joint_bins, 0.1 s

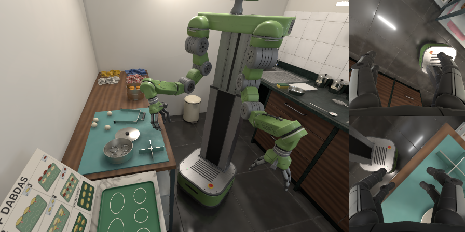R joints 9 -27 68 67 140 154 105, 422 -153 98, -8 39 -92, 98 19 0, 86, tips 18 -51 147, 18 50 147, -18 38 147, -18 -36 147. L joints 44 -21 60 74 60 -148 106, 344 454 83, 0 0 -100, 0 -100 0, 126, tips 18 74 147, 18 -74 147, -18 -74 147, -18 74 147. Torso joints 710. Base. Camera 1008 461 708, -63 -56 -54, -68 73 3

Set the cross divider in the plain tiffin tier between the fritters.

128 127 128 128 128 128 128 173 128 128 128 128 128 128 128 128 128 128 128 128 128 128 128 128 128 128 128 255 128 128 128 128 128 128 128 128 128 128 128 128 128 147 135 128
